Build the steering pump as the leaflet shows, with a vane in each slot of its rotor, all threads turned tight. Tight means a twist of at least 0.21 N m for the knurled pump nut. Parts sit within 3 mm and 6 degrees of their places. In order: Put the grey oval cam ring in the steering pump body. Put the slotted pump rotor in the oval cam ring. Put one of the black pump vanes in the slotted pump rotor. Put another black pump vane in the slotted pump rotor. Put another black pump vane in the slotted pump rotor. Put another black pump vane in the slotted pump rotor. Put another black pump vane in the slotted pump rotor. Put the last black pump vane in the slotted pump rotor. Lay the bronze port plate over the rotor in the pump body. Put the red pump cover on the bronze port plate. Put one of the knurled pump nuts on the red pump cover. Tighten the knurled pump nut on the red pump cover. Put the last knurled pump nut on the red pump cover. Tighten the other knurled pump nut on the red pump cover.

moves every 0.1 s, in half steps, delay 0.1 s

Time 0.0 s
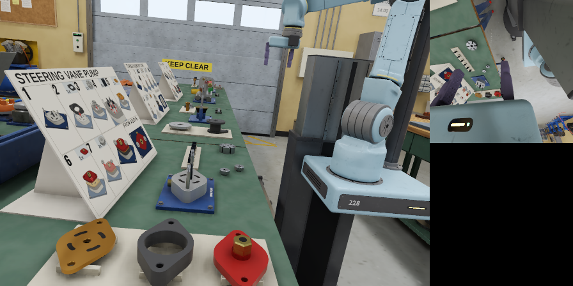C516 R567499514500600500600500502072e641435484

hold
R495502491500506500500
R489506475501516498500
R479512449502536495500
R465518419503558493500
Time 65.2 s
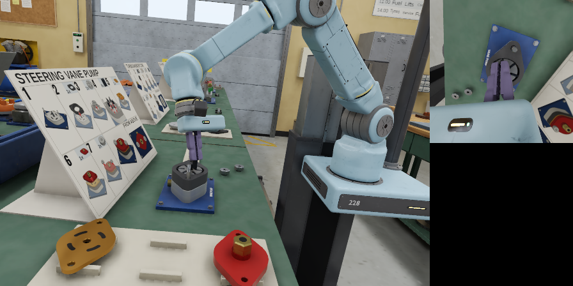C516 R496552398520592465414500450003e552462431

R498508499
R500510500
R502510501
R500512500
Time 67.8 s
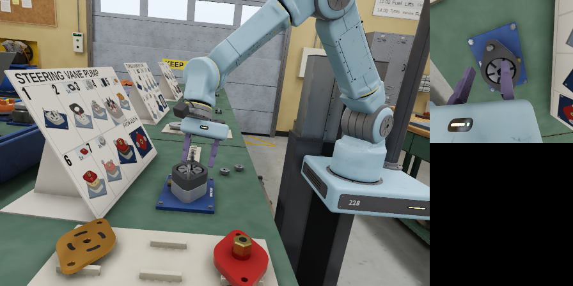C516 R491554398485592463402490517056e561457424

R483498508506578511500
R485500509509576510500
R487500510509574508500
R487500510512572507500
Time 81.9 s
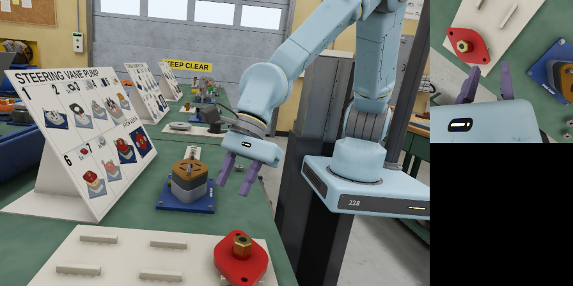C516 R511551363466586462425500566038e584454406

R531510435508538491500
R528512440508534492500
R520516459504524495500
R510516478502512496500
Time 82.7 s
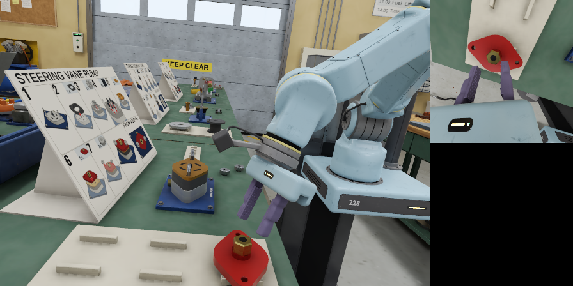C516 R519556346464591479450500586038e603470382

R491510496
R484520491
R487526490
R492522492500498500500
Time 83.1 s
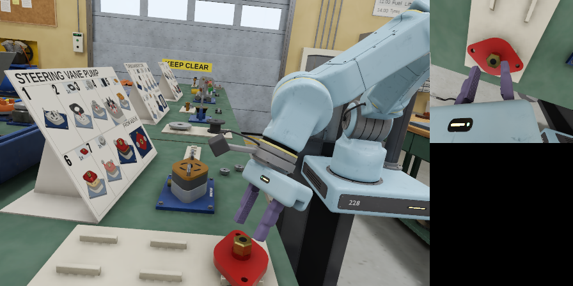C516 R516559345464591479450500586038e600473380

R497520497
R499518497
R501510498
hold
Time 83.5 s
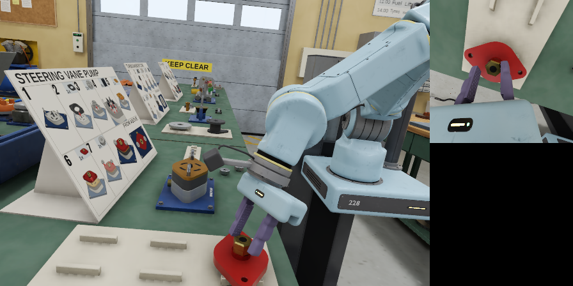C516 R516562344464591479449500586038e599475379

hold
R500500500500500500462
hold
hold
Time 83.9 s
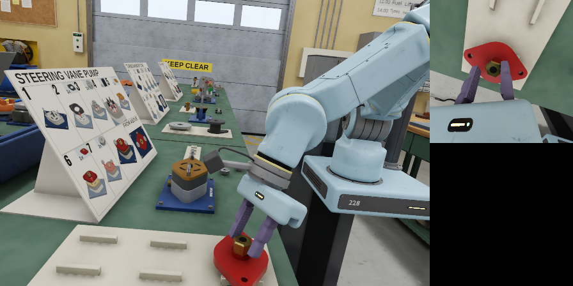C516 R516563344464591479449500586036e599475379

hold
hold
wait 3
R498488504
R496474509
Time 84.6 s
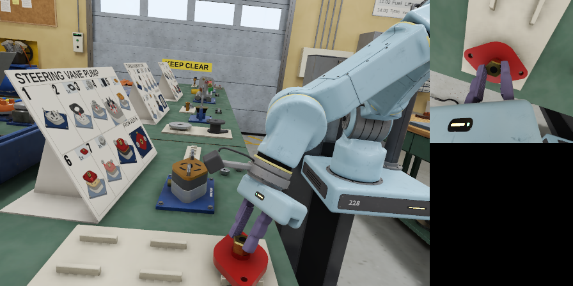C516 R516563344464591479449500586026e599475379

R490462528
R480456550
R468452578
R462452592
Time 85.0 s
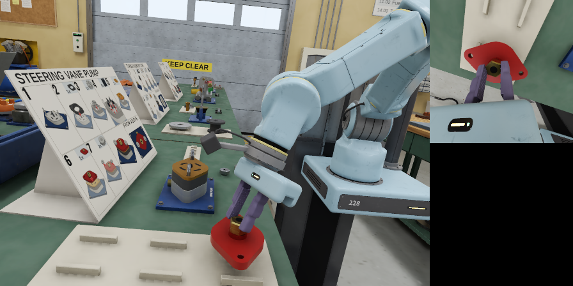C516 R513555352464591479449500586026e596467386

R458454602e463448565
R455456607e461450568
R456460612
R456466610
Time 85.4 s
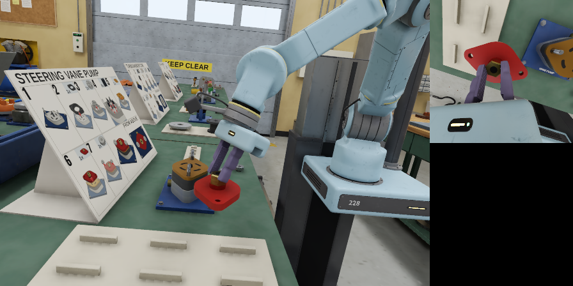C516 R504546372464591479449500586026e590459397

R456470610
R459476604
R463484589
R472494569
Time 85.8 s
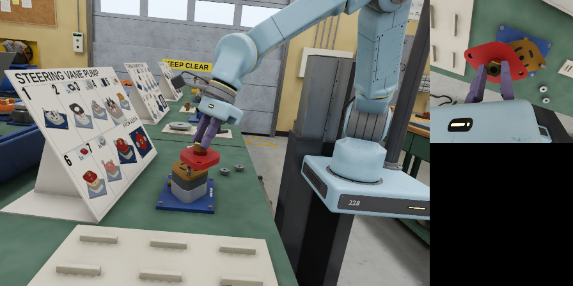C516 R494540398465591479449500586026e581452412

R482504542
R491512520
R498510505
R501504503
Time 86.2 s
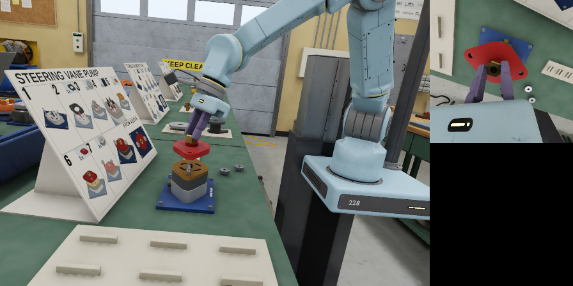C516 R490541406465591479449500586026e577452415

hold
R500498500
hold
hold
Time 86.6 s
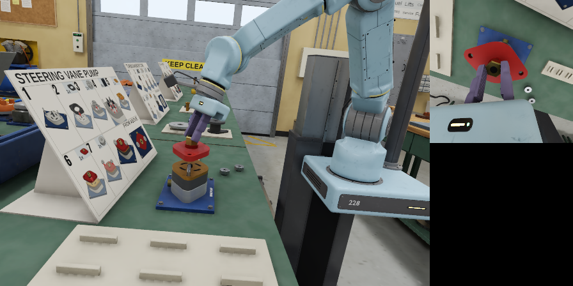C516 R491541406465591479449500586026e577452415

R500508500
R500516500
R502518501
R502518501498500499500
R500522500
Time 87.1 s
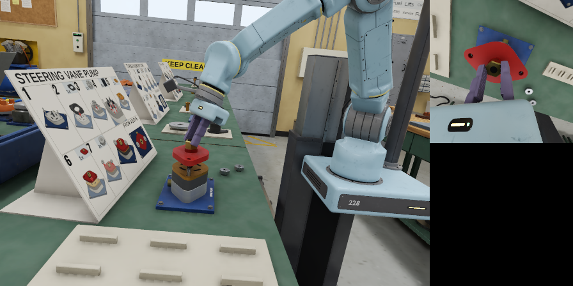C516 R491545406465591479449500586026e575453414

R500526500
R502520501
R502514501
R500506500
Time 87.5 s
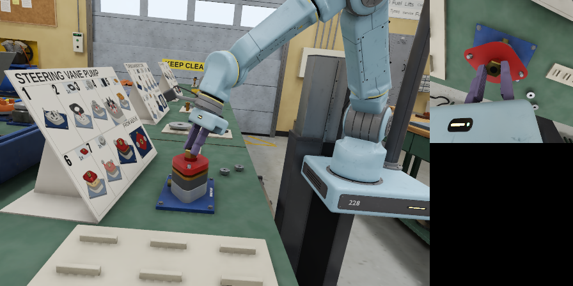C516 R491550406465591479449500586026e573455414

hold
R500500500
hold
R500502500500500500510
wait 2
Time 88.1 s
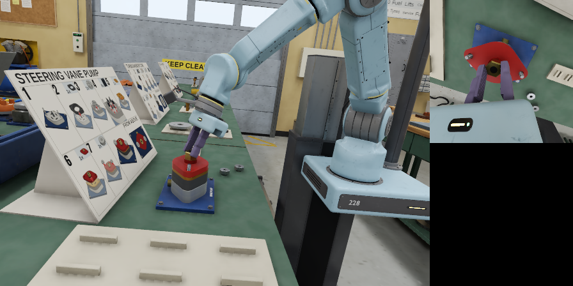C516 R491551406464591479449500586030e572455414

hold
hold
R499498502
R499494502
R500478504
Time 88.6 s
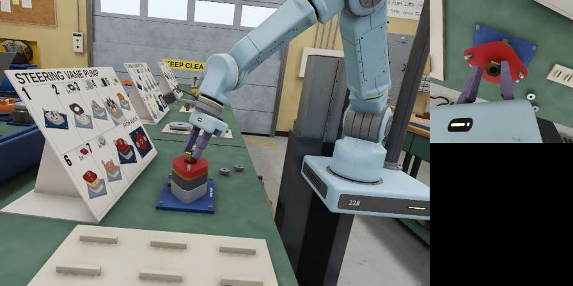C516 R490550406465591479449500586036e573455414

R506462507501496498500
R520470520506470496500
R534490537512444492500
R545510552515426491500
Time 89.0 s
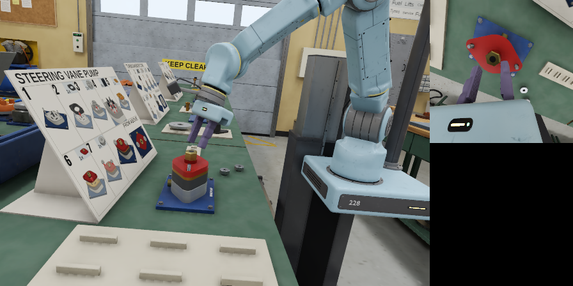C516 R495545411472593476432498573036e574450420

R551524557516418489503
R552530560516414489500
R554534561516414489500e475496548
R553536563518414495500
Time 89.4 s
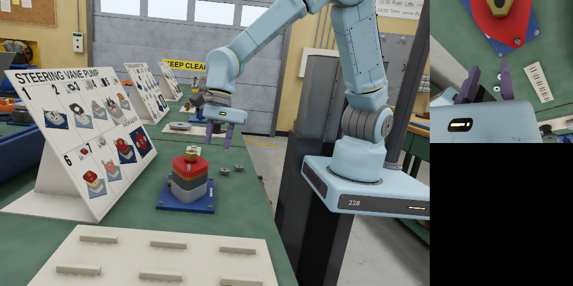C516 R506551424494597477402498518039e570448432

R551538564519414502500
R551540564520414504500
R550544566519414506500
R545542561516418507500
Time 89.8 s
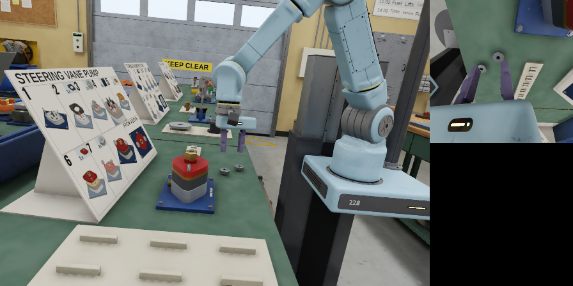C516 R517560438502600491411497454039e568447438

R538538552516426507500
R528532536512450503500
R517526521506476501500
R507514510
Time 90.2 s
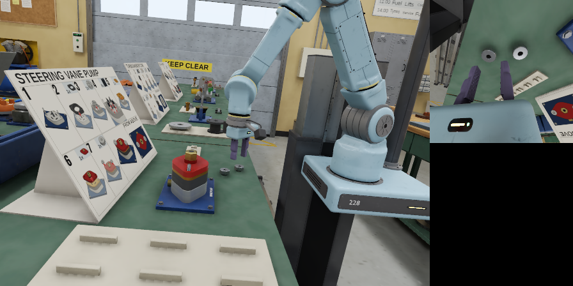C516 R523567446500600500436500423039e566448441

hold
R500502500
hold
hold
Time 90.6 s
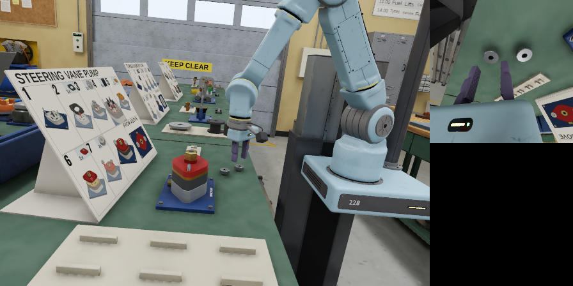C516 R523568446500600500436500423039e565448441

R505510498
R510522498
R509526500
R504522500
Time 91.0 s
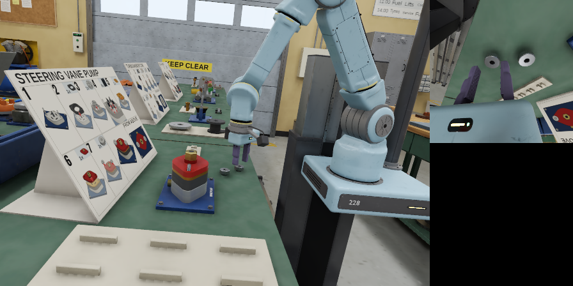C516 R525571446500600500436500423039e563450441

R502520501
R502518501
hold
R500502500
